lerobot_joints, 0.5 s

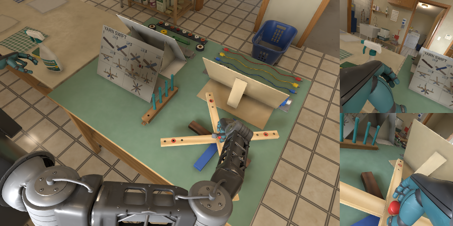R joints 70 68 -93 71 113 -35 -35, 590 -485 896, -3 2 -100, 92 40 -2, 43, tips 15 18 125, 24 76 125, 6 76 126, -10 41 61. L joints -28 30 45 120 77 -61 27, 416 461 1031, 38 -67 -64, -87 -49 0, 50, tips 15 -14 124, 24 -80 126, 7 -80 125, -10 -40 66. Torso joints 574. Base. Camera 61 -511 1751, 50 28 -82, 48 -87 0
{"right_j1.pos": 69.7, "right_j2.pos": 67.5, "right_j3.pos": -93.3, "right_j4.pos": 71.0, "right_j5.pos": 112.9, "right_j6.pos": -35.0, "right_j7.pos": -34.7, "right_grip.pos": 45, "right_thumb_x.pos": 14.9, "right_thumb_y.pos": 17.8, "right_thumb_z.pos": 124.6, "right_index_x.pos": 24.0, "right_index_y.pos": 75.9, "right_index_z.pos": 125.4, "right_middle_x.pos": 6.2, "right_middle_y.pos": 76.3, "right_middle_z.pos": 125.7, "right_ring_x.pos": -9.8, "right_ring_y.pos": 41.0, "right_ring_z.pos": 61.0, "left_j1.pos": -28.2, "left_j2.pos": 29.9, "left_j3.pos": 44.6, "left_j4.pos": 120.1, "left_j5.pos": 76.5, "left_j6.pos": -60.5, "left_j7.pos": 27.5, "left_grip.pos": 52, "left_thumb_x.pos": 14.9, "left_thumb_y.pos": -14.4, "left_thumb_z.pos": 124.3, "left_index_x.pos": 23.6, "left_index_y.pos": -79.6, "left_index_z.pos": 125.5, "left_middle_x.pos": 6.7, "left_middle_y.pos": -79.6, "left_middle_z.pos": 125.3, "left_ring_x.pos": -9.9, "left_ring_y.pos": -40.5, "left_ring_z.pos": 65.8, "t1.pos": 573.8, "forward.pos": 0.0, "left.pos": 0.0, "turn_left.pos": 0.0}

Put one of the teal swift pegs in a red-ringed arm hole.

{"right_j1.pos": 71.2, "right_j2.pos": 68.5, "right_j3.pos": -93.1, "right_j4.pos": 72.5, "right_j5.pos": 111.3, "right_j6.pos": -36.4, "right_j7.pos": -32.8, "right_grip.pos": 45, "right_thumb_x.pos": 15.0, "right_thumb_y.pos": 17.0, "right_thumb_z.pos": 124.6, "right_index_x.pos": 23.2, "right_index_y.pos": 75.6, "right_index_z.pos": 125.4, "right_middle_x.pos": 6.2, "right_middle_y.pos": 75.3, "right_middle_z.pos": 125.7, "right_ring_x.pos": -9.8, "right_ring_y.pos": 40.0, "right_ring_z.pos": 66.1, "left_j1.pos": -28.2, "left_j2.pos": 29.9, "left_j3.pos": 44.5, "left_j4.pos": 120.1, "left_j5.pos": 76.5, "left_j6.pos": -60.5, "left_j7.pos": 27.5, "left_grip.pos": 52, "left_thumb_x.pos": 15.0, "left_thumb_y.pos": -14.4, "left_thumb_z.pos": 124.3, "left_index_x.pos": 23.7, "left_index_y.pos": -79.9, "left_index_z.pos": 125.5, "left_middle_x.pos": 6.7, "left_middle_y.pos": -79.5, "left_middle_z.pos": 125.3, "left_ring_x.pos": -9.9, "left_ring_y.pos": -40.5, "left_ring_z.pos": 65.9, "t1.pos": 573.8, "forward.pos": 0.0, "left.pos": 0.0, "turn_left.pos": 0.0}
